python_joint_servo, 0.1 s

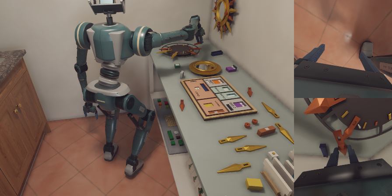R joints 90 46 -86 53 -107 75 41, 650 -462 906, 34 -20 -92, 54 84 1, 29. L joints 9 28 -108 31 -143 2 -112, 96 375 295, -1 1 -100, 0 -100 -1, 110. Torso joints 307. Base. Camera -1143 -742 1532, 76 33 -56, 38 -92 -4
right.servo_j([1.571, 0.803, -1.505, 0.929, -1.864, 1.306, 0.720])
right.gripper.move(0.029)
left.servo_j([0.164, 0.496, -1.881, 0.540, -2.491, 0.036, -1.948])
left.gripper.move(0.110)
torso.move(0.307)
base.move(0.000, 0.000, 0.000)

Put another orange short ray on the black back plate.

right.servo_j([1.573, 0.809, -1.505, 0.939, -1.865, 1.307, 0.725])
right.gripper.move(0.019)
left.servo_j([0.158, 0.502, -1.857, 0.548, -2.506, 0.042, -1.955])
base.move(0.034, 0.016, 0.079)
